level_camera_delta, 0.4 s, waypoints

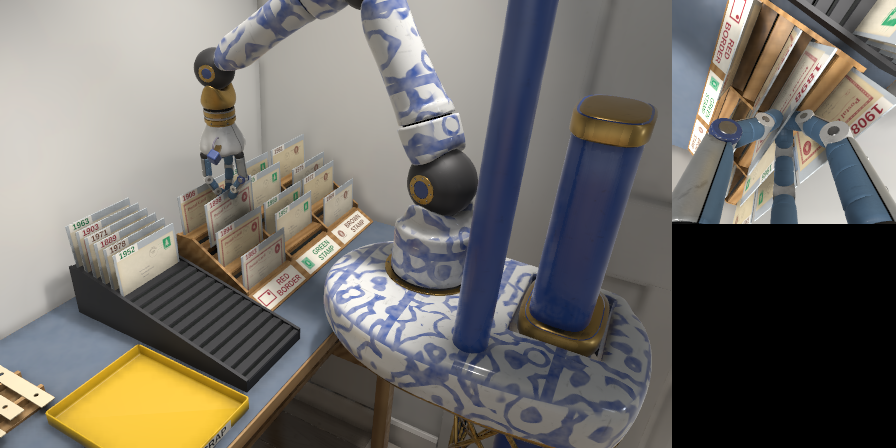R -206 494 1048, 3 100 4, -87 1 49, 0, tips 0 -10 147, 5 4 147, -7 4 146. Base. Camera 704, 2 47 88, 100 -3 0

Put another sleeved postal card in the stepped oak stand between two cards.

R500512500499500503500t500509496i490491493m511494493 B500500500
